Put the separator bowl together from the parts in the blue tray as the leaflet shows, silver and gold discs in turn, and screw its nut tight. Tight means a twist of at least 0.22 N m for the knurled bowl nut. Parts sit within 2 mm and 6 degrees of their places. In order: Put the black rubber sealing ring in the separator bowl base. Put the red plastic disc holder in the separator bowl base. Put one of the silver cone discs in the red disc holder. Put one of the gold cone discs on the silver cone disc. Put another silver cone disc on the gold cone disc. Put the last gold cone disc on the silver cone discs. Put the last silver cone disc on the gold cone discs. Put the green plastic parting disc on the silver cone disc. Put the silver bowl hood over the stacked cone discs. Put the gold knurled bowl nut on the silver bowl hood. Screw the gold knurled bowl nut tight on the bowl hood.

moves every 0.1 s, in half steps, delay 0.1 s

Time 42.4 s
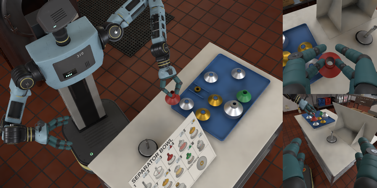C556 R390831428591537520522498402112t519434631i519566631m481566631r481434631e307867457 L506862492524568431406500467015t519518630i519486628m481484630r481517631e485796601

Lt500477487i500531478m500539473r500461473
Lt500488493i500518487m500536476r500464477
Lt500494497i500510494m500529484r500471484
Lt500499500i500501499m500521490r500479490
Lt500506503i500492504m500512496r500489496
Lt500512505i500484507m500502500r500498500
Lt500511504i500485506r500498500
Lt500496498i500505498m500518492r500482493
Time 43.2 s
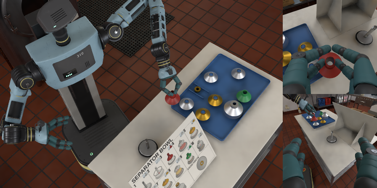C556 R390831428591537520522498402112t519434631i519566631m481566631r481434631e307867457 L506862492524568431406500467006t519514629i519492626m481484631r481517630e485796601

Lt500480489i500526484m500533480r500467481
Lt500474486i500534477m500539473r500461473
Lt500483490i500524483
Lt500489494i500517489m500535477r500464477
Lt500495498i500508496m500528485r500472485
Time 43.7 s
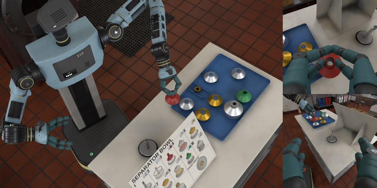C556 R390831428591537520522498402112t519434631i519566631m481566631r481434631e307867457 L506862492524568431406500467000t519508625i519498623m481485630r481516630e485796601

Lt500501501i500501500m500520491r500480491
Lt500507503i500492504m500510496r500490496
Lt500512504i500484506m500501499r500499499
Lt500509503i500487505m500503499r500497499
Lt500494498i500507496m500520491r500480491
Lt500479490i500528483m500535479r500465480
Lt500475487i500533478m500539474r500461474
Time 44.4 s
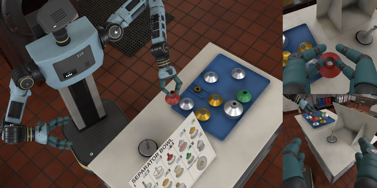C556 R390831428591537520522498402112t519434631i519566631m481566631r481434631e307867457 L506862492524568431406500467014t519517629i519487628m481484630r481517630e485796601

Lt500484491i500522485m500538474
Lt500491496i500512493m500532481r500468482
Lt500497499i500504498m500524488r500476488
Lt500503502i500495503m500515494r500485494
Lt500509504i500487506m500506498r500494498
L490498487500504500500t500511504i500484506m500501499r500499499
L478500467500508500500t500503501i500495502m500510496r500490496
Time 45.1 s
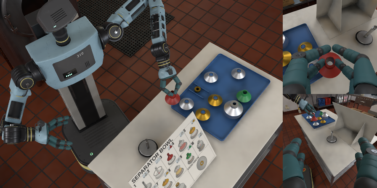C556 R390831428591537520522498402112t519434631i519566631m481566631r481434631e307867457 L506862492524568431405500467006t519514629i519492626m481484630r481517630e485796601

L459500438500514500500t500488494i500516491m500525487r500475488
L443500410500520500500t500476487i500532479m500538476r500462476
L433500393500524500500t500479488i500530480m500538474r500461475
L425500384497528500500t500489494i500516489m500535478r500465478
L424500382497528500500t500495498i500508496m500527486r500473486
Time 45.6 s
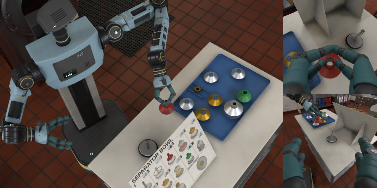C556 R390831428591537520522498402112t519434631i519566631m481566631r481434631e307867457 L496862476515569429402500479000t519508625i519499622m481485630r481516630e494811593

L421498382497528500500t500501501i500499501m500519492r500481492
L420498380500530500500t500507503i500491504m500510496r500491496e510620363
L420500380500532500500t500512505i500483507m500502500r500499500e499590358
L426504391499532498500t500510504i500485506
L436506408497526500500t500494498i500507497m500519492r500481492
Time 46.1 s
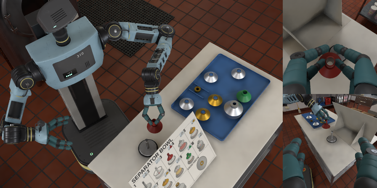C556 R390831428591537520522498402112t519434631i519566631m481566631r481434631e307867457 L480862451499569427400499500013t519517630i519488628m481484631r481518630e499840567

L450508430497518500500t500479489i500528483m500534480r500466480
L464514449t500474486i500535476m500539473r500460474
L479514468t500484490i500523483r500461474
Lt500492496i500512493m500531481r500469482
L496504495t500498499i500504498m500523488r500477489
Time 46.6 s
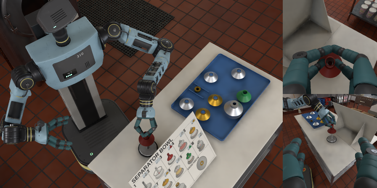C556 R390831428591537520522498402112t519434631i519566631m481566631r481434631e307867457 L471865438492568427401500511000t519508625i519498622m481485630r481516630e496847550

Lt500504502i500495503m500514494r500486495
Lt500510504i500486506m500504498r500496499
Lt500511504i500484506m500502499r500498499
L500498503t500502501i500496502m500510496r500490496
Lt500486494i500518490m500527486r500473487
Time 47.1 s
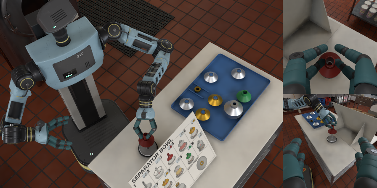C556 R390831428591537520522498402112t519434631i519566631m481566631r481434631e307867457 L471865438492568427401500511016t519518630i519486628m481484631r481517630e496847549

L501498504t500475487i500534477m500539474r500461475
Lt500479488i500529479r500461474
L501498504t500489494i500517489m500535478r500465478
Lt500495498i500508496m500528485r500473486
Lt500501501i500500501m500519492r500481492
Lt500507503i500491504m500510496r500491496
